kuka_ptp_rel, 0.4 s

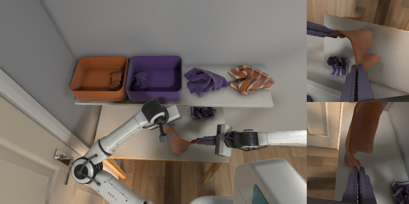R joints 110 26 -112 117 -98 32 14, 417 84 956, 22 62 -75, 98 -14 16, 3. L joints 112 59 -82 112 -75 91 -104, 446 219 1088, 26 -21 -94, -31 91 -29, 3. Torso joints 329. Base. Camera 61 202 1923, 51 11 -86, 6 -99 -8

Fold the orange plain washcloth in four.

R: PTP_REL {A1 5.01, A2 -0.14, A3 0.78, A4 0.44, A5 6.62, A6 6.58, A7 -4.06}
R: GRIP(4.9)
L: PTP_REL {A1 -0.51, A2 1.18, A3 -0.52, A4 2.42, A5 -0.78, A6 -1.53, A7 14.68}
L: GRIP(4.9)
